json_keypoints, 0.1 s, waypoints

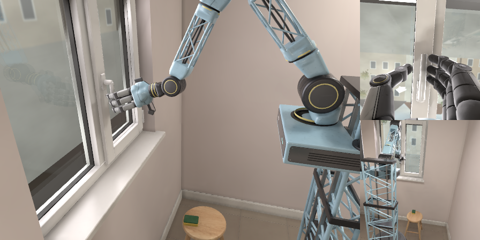R 859 47 1390, 95 -1 -31, 1 100 -1, 36, tips 0 -31 176, 30 28 178, 0 28 178, -30 28 178. Camera 305 1012 1773, 24 -88 -41, -96 -27 0
{"arm": {"points": [745.1, 48.2, 1427.3, 858.9, 19.2, 1390.0, 859.3, 75.1, 1389.4], "thumb": [0.0, -31.1, 176.1], "index": [30.3, 28.0, 177.8], "middle": [0.0, 28.0, 177.8], "ring": [-30.3, 28.0, 177.8]}}

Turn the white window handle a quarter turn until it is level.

{"arm": {"points": [748.0, 16.1, 1446.0, 861.8, -29.0, 1429.1, 862.1, 21.6, 1399.0], "thumb": [0.0, -31.0, 176.2], "index": [30.3, 24.9, 177.8], "middle": [0.0, 24.0, 177.8], "ring": [-30.3, 26.7, 178.1]}}
